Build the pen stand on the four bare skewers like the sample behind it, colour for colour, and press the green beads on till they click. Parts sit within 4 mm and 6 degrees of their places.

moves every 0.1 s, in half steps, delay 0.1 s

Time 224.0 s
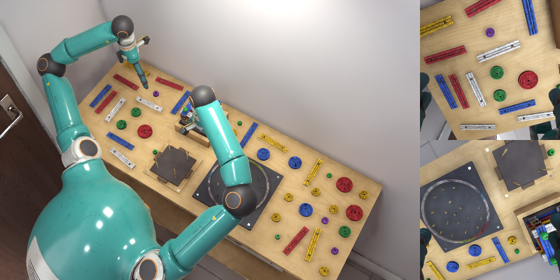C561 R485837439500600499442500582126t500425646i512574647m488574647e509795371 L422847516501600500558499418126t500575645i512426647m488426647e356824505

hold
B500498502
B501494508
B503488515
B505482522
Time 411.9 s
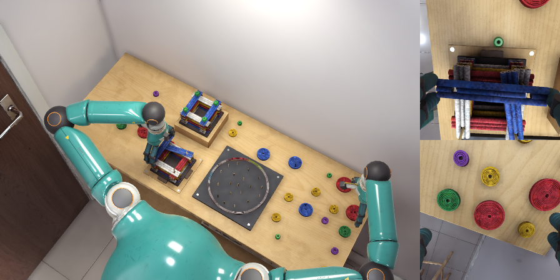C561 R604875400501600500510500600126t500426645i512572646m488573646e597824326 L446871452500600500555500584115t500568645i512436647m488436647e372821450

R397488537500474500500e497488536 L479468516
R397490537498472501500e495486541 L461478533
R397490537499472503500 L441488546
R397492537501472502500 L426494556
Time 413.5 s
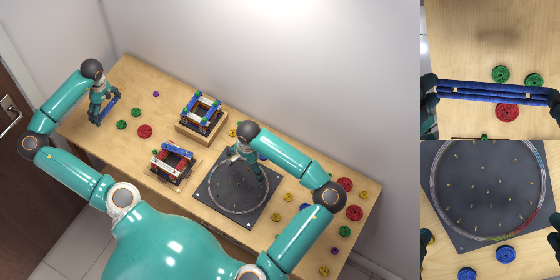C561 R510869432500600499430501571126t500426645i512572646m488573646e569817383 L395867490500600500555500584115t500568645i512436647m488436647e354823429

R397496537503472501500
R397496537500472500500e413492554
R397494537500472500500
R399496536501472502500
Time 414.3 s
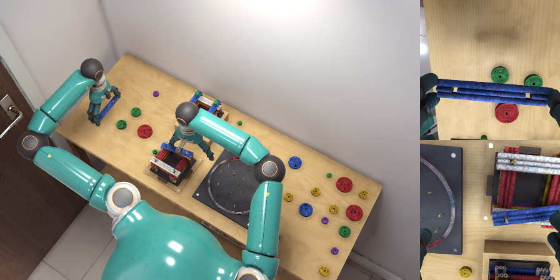C561 R467867447501600499408501539126t500426645i512572646m488573646e526817402 L395867490500600500555500584115t500568645i512436647m488436647e354823429

R435498524501492502500
R460498515503496501500
R483498507
hold
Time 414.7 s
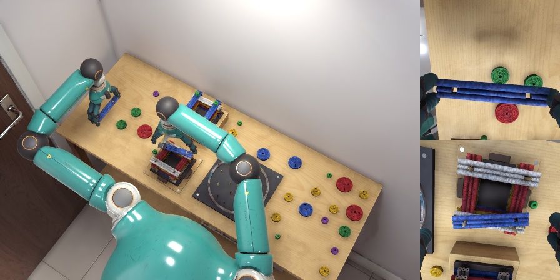C561 R457866450500600500406500535126t500426645i512572646m488573646e514817402 L395867490500600500555500584115t500568645i512436647m488436647e354823429

hold
R502508504
R504520507
R506536511
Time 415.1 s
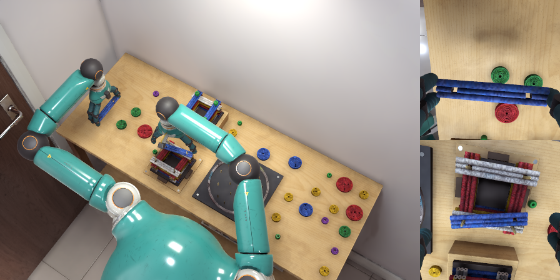C561 R458868451500600500406500535126t500426645i512572646m488573646e514819403 L395867490500600500555500584115t500568645i512436647m488436647e354823429

R507546508
R505546504
R501536502
R500524500 Li500508501m500508501
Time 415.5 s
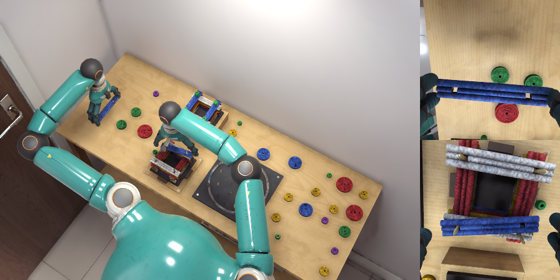C561 R458878452500600500406500535126t500426645i512572646m488573646e516824404 L395867490500600500555500584115t500568645i512436647m488436646e354823429

R500514500
R500508500
hold
hold
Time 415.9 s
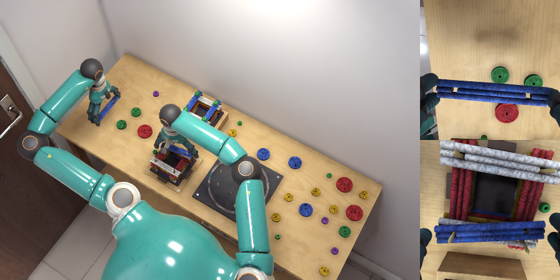C561 R458880452500600500406500535126t500426645i512572646m488573646e516825405 L395867490500600500555500584115t500568645i512436646m488436646e354823429

hold
Rt500505500i500495500m500494500
R500498500
Rt500505500i500495500m500494500
Rt500504500i500495500m500495500
Rt500502500i500495500m500494500
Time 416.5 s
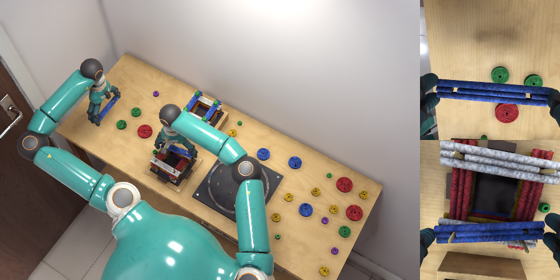C561 R458880452500600500406500535118t500431645i512567647m488566646e516825405 L395867490500600500555500584115t500568645i512436646m488436646e354823429

Rt500500501i500499500m500498500
Rt500504502i500498501m500497501
Rt500509503i500496502m500495502
Rt500511502i500494501m500492502
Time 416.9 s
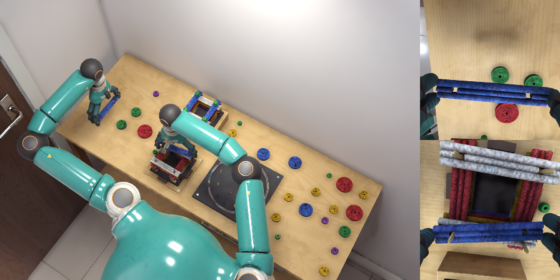C561 R458880452500600500406500535116t500431646i512565647m488565646e516825405 L395867490500600500555500584115t500568645i512436646m488436646e354823429

Rt500509502i500493501
Rt500509502i500492502m500491502
Ri500493502
hold
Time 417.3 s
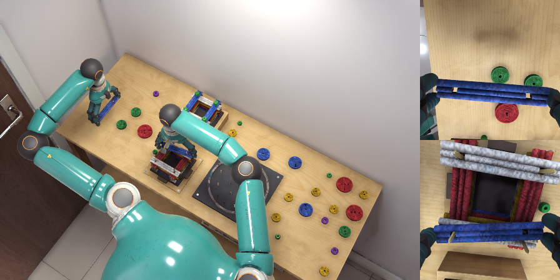C561 R458880452500600500406500535114t500432646i512564647m488564647e516825404 L395867490500600500555500584115t500568645i512436646m488436646e354823429

hold
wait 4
R500496500
R500488500
R500478500
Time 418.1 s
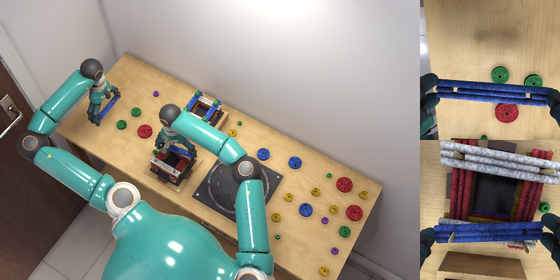C561 R458879452500600500406500535114t500432646i512564647m488564647e516824404 L395867490500600500555500584115t500568645i512436646m488436646e354823429

R500472500
R500468500e493478495
R500466500
R501472497500490500500
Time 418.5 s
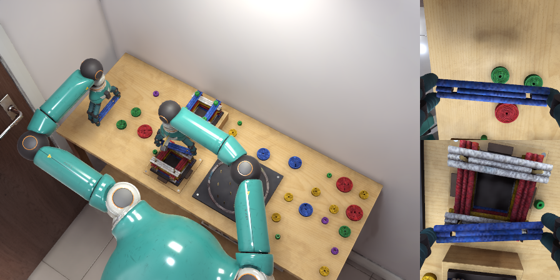C561 R458872452500600500406500535114t500432646i512564647m488564647e515820403 L395866490500600500555500584115t500568645i512436646m488436646e354822429

R501482493498472501500
R502490487500456500500
R503496485499446498500
R502500483499438498500e512496498
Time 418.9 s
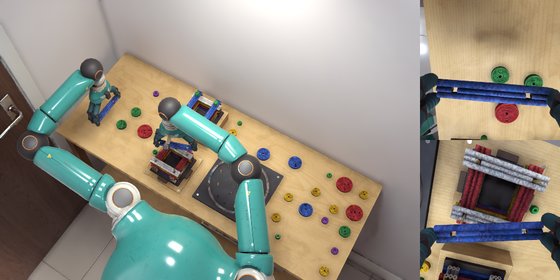C561 R459869450500600500400500506114t500432646i512564647m488564647e516820403 L395867490500600500555500584115t500568645i512436646m488436646e354823429

R502502483500434500500
R502502483500432500500
R502504483500432500500
R504504482500434500500
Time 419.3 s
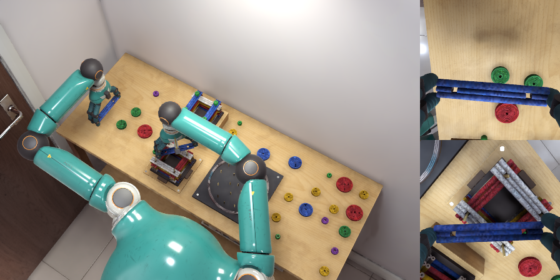C561 R459869446500600500408500461114t500432646i512564647m488564647e520821403 L395867490500600500555500584115t500568645i512436646m488436646e354823429

R504504482500436500500
R500504484499442498500e511502499
R500506487499452498500
R500504491500464500500
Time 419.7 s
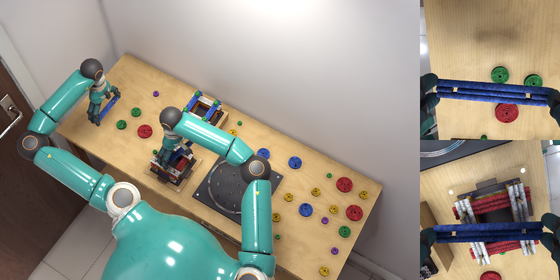C561 R460870442500600500438500422114t500432646i512564647m488564647e523822404 L395866490500600500555500584115t500568645i512436646m488436646e354822429

R502504495500478500500
R501502497500490500500
hold
hold
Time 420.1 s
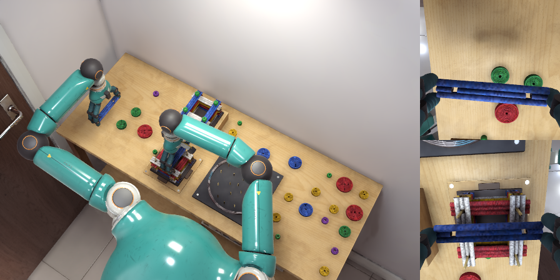C561 R460871442500600500447500415114t500432646i512564647m488564647e523823404 L395867490500600500555500584115t500568645i512436646m488436646e354822429

R507502496
R513506491 Lm500509502
R513506491
R510506493
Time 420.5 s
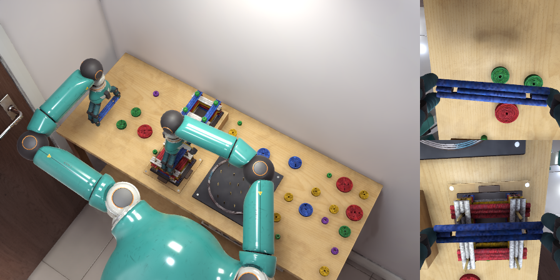C561 R462872440500600500446500416114t500432646i512564647m488564647e526823404 L395867490500600500555500584114t500568645i512436646m488436646e354822429

R504508495
R502512499
R500514500
R500516500
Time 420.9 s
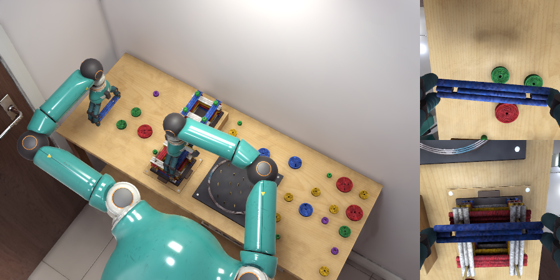C561 R463874440500600500446500416114t500432646i512564647m488564647e528825404 L395867490500600500555500584114t500568645i512436646m488436646e354822429

R500520500
R500522500
R498518501
R500514500
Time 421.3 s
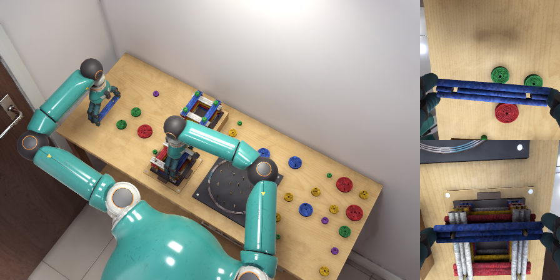C561 R463878440500600500446500416114t500432646i512564647m488564647e528827404 L395867490500600500555500584114t500568645i512436646m488436646e354822429

hold
hold
hold
Rt500507501i500495500m500494501
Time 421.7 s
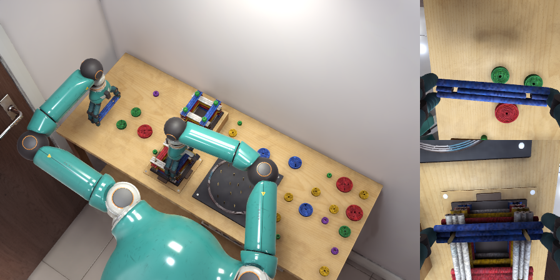C561 R463879440500600500446500416114t500432646i512564647m488564647e528828404 L395867490500600500555500584114t500568645i512436646m488436646e354822429

Rt500502500i500498500m500498500
Rt500499500i500501500m500501500
Rt500498500i500502500m500502500
Rt500497501i500503501m500503501
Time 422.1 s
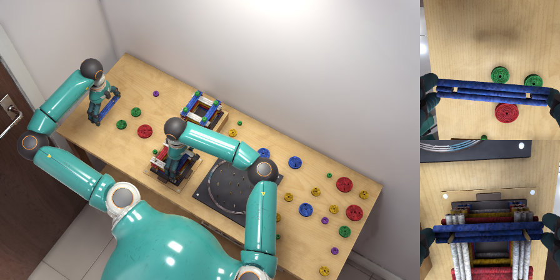C561 R463879440500600500446500416119t500429646i512566647m488566646e528828404 L395867490500600500555500584114t500568645i512436646m488436646e354822429

Rt500496500i500504500m500504500
Ri500505500m500506500
Rt500499500i500504500
hold
Ri500501500
hold
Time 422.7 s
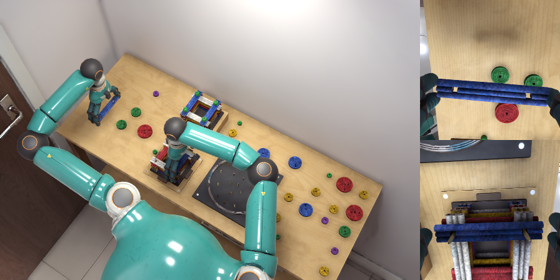C561 R463879440500600500446500416126t500426646i512572647m488573646e528828404 L395867490500600500555500584114t500568645i512436646m488436646e354822429

R498498501
R498496501 L501500497
R500494500 L510500493
R502492499 L519500485
R500488500 L539502472
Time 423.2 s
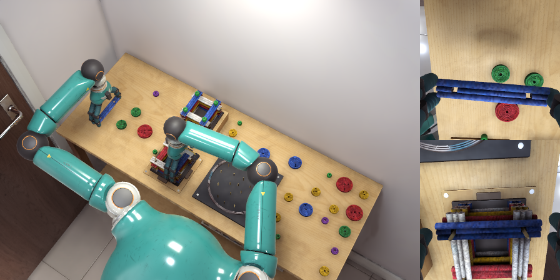C561 R463878440500600500446500416126t500426646i512572647m488573646e528827404 L398867487500600500554500584114t500568645i512436646m488436646e354822429

R503486501 L557502458
R515486499e512488496 L567504448
R535486497e532488492 L574504444
R562490493500506500500e557494487 L578502442
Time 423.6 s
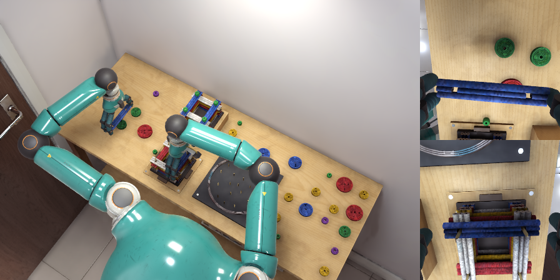C561 R466875439500600500446500416126t500426646i512572647m488573646e531825403 L412867477500600501555500584114t500568645i512436646m488436646e355822431

R587496492500512500500e578500480 L579502441
R600502491498518501500e589504472 L579504441497500499500
R604504491498522501500 L578504442
R605506493500524500500 L578502442t500490502i500511502m500505501
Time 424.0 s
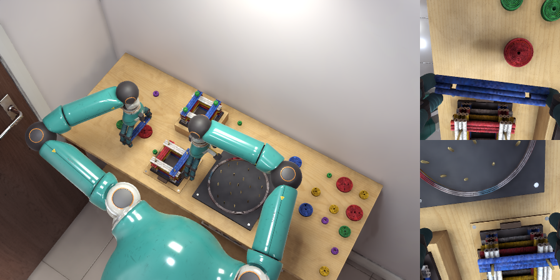C561 R487875438499600500436500423126t500426646i512572647m488573646e550826398 L429868465499600500555500584110t500566646i512435646m488443648e361822439

R604506491499522498500 L575502441i500514503m500499500
R604508491499522498500 L571504446
R604508491500524500500e573504449 L561504453
R607508492500524500500 L544502467
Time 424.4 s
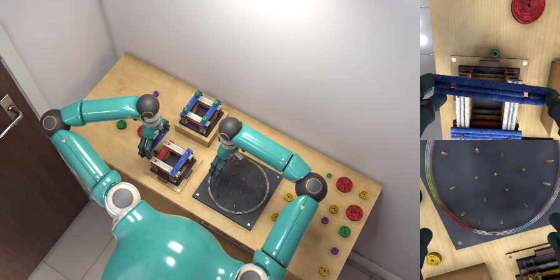C561 R510876437500600500423500436126t500426646i512572647m488573646e567828388 L445869453499600500555500584110t500566646i512434646m488443648e371821449

R606508490500522500500 L528502480
R604512491499522498500 L511502492
R603510492499522498500
R604510491500524500500
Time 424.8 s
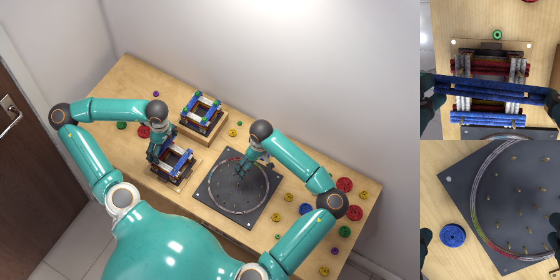C561 R534879435500600500413500450126t500426646i512572647m488573646e580830377 L448869450500600500555501584110t500566646i512434646m488443648e375821452

R604508491500524500500e541504446 L500500500
R604508491500522500500e532500451
R604510491500522500500e528502455
R604512491499524498500
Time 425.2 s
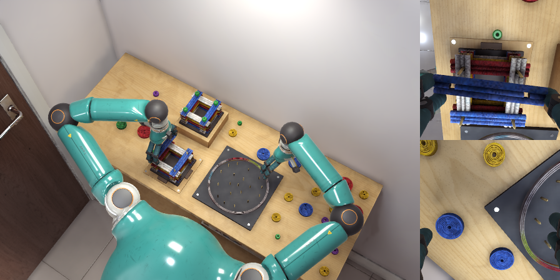C561 R557881433499600500406499466126t500426646i512572647m488573646e588831366 L448869450500600499555501584110t500566646i512434646m488443648e375821452

R604510491499524498500
R604510491500522500500
R604510491500522500500
R598510492502518499500
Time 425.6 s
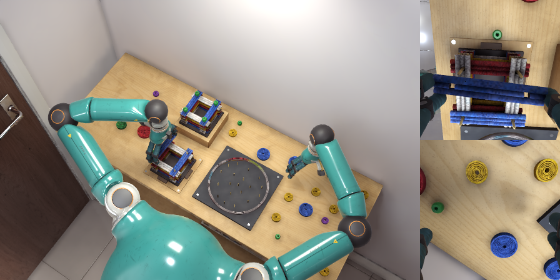C561 R583883432499600500401499485126t500426646i512572647m488573646e592833359 L449869450500600499555501584110t500566646i512434646m488443648e375821452

R587510494501514497500
R565506494499510498500e502496492
R539504497
R518500499
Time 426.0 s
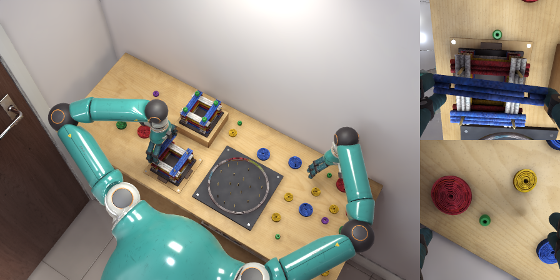C561 R595885431500600499400500491126t500426646i512572647m488573646e593833357 L448869450500600499555501584110t500566646i512434646m488443648e375821452

hold
hold
hold
R500502500t500508500i500492500m500491500 L496506502502496499500
R500504500t500512500i500489500m500488500 L492512507502492499500
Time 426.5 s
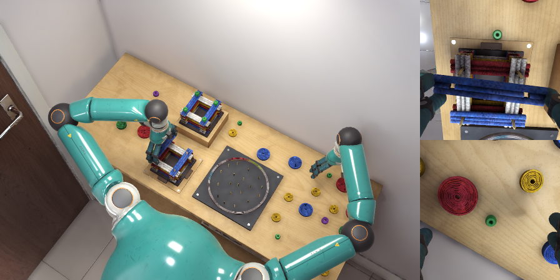C561 R596885431500600499400500491124t500428646i512570647m488570647e593833357 L448870450500600500554500584110t500566646i512434646m488443648e374821452

R498504501t500511500i500489500m500489500 L492512507500494500500
Rt500508499i500490499m500489499 L496508505500496500500i500516502m500498499
R501502502t500506500i500490500m500489500 L496510502
R501502502t500505500i500489500m500488500 L498512501
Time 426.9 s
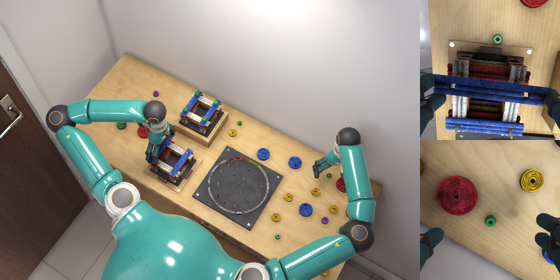C561 R596885431500600499400500491096t500441646i512555647m488555646e593834357 L447872451500600500551500586110t500566646i512435646m488442647e372821451

Rt500506500i500488500m500487500 L500514500i500513503
R500502500t500507500i500489500m500488500 L502516499
R500504500t500508500i500489500m500488500 L500518500i500515503
Rt500509500i500488500m500488500 L500520500
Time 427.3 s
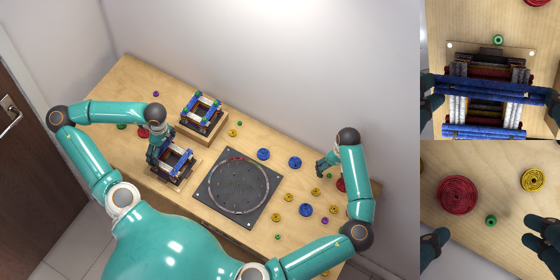C561 R596886431500600499400500491071t500450646i512540647m488538647e593834357 L447876452500600500551500586111t500566646i512435646m488441647e372822451

R499502503t500509500i500488500m500488500 L500516500
Rt500509500i500488500m500488500 L500510500
R501502502t500509500i500487500m500488500
Rt500511500i500494500m500495500 L500502500
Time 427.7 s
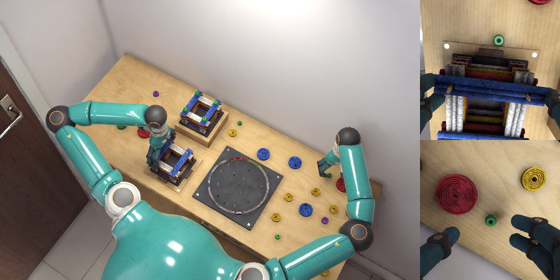C561 R596886432500600499400500491049t500460646i512527647m488526647e592834357 L447878452500600500550500586111t500566646i512435646m488441647e372822451

R500502500t500512500i500494500m500495500
R501504502t500513500
R500514504t500502499i500497499
R500526504t500505498i500495499m500495499
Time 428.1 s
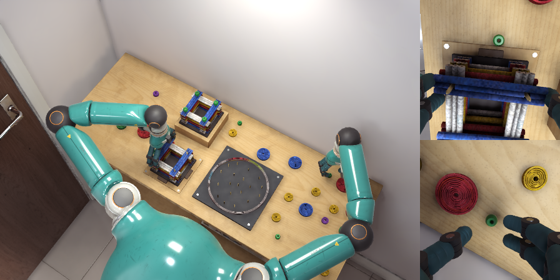C561 R596888432500600499400500491031t500473646i512522647m488521647e592835358 L447878452500600500550500586111t500566646i512435646m488441647e372822451

R500538504t500503500i500499500m500499500
R502544504502502499500t500506499i500497499m500498499
R501536502t500508499i500496499m500496499
R500520500t500501500i500501500m500501500
